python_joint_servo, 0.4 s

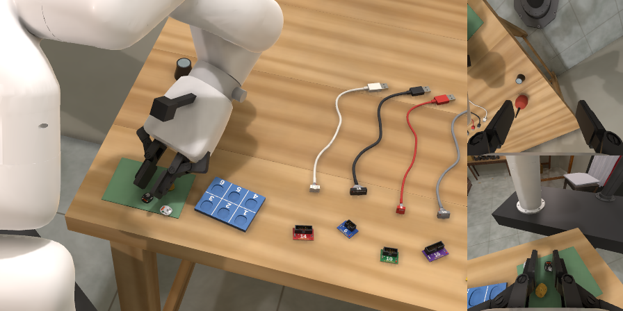R joints 48 33 -28 109 14 104 174, 324 -188 44, -84 -24 -49, -28 96 0, 23. L joints 30 -2 1 111 0 71 -149, 462 90 215, 0 0 -100, 0 100 0, 89. Camera -52 -792 925, 42 49 -76, 78 -63 3
right.servo_j([0.838, 0.572, -0.490, 1.898, 0.249, 1.816, 3.041])
right.gripper.move(0.023)
left.servo_j([0.524, -0.031, 0.015, 1.938, 0.001, 1.235, -2.603])
left.gripper.move(0.089)

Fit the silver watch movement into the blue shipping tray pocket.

right.servo_j([0.925, 0.327, -0.589, 2.129, 0.179, 1.580, 3.070])
left.servo_j([0.523, -0.031, 0.015, 1.938, 0.001, 1.235, -2.604])
